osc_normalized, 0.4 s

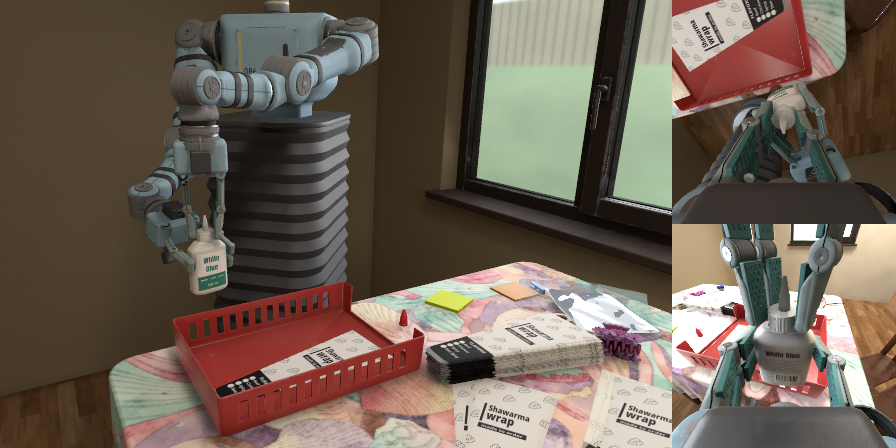R 540 62 158, 48 84 -26, 87 -50 0, 64. L 540 60 214, 0 0 -100, 50 -87 0, 28. Camera 1290 485 466, -93 -24 -28, -25 97 1

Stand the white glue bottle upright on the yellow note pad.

[0.004, 0.001, 0.000, 0.000, 0.000, 0.000, -0.74, 0.000, 0.000, 0.000, 0.000, 0.000, 0.000, 0.65]
